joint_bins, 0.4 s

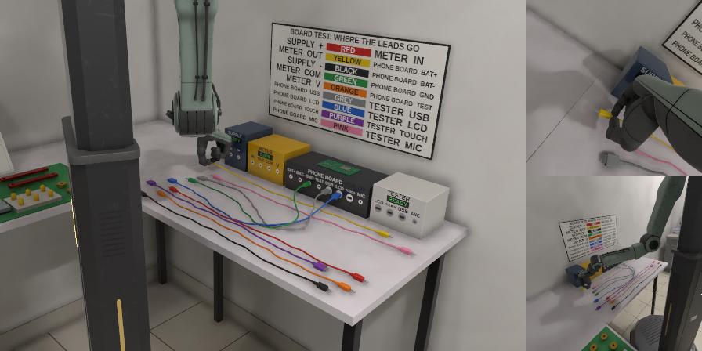R joints -78 12 72 -32 -59 66, 269 537 27, -3 10 -99, 91 42 2, 0, tips 22 43 129, 25 62 131, 8 52 81, -13 49 72. Torso joints 801. Base. Camera -195 -1003 643, 36 85 -38, 93 -38 3

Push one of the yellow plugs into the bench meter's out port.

118 126 150 110 74 188 0 128 128 128 128 128 127 128 128 129 128 128 129 128 128 128 128
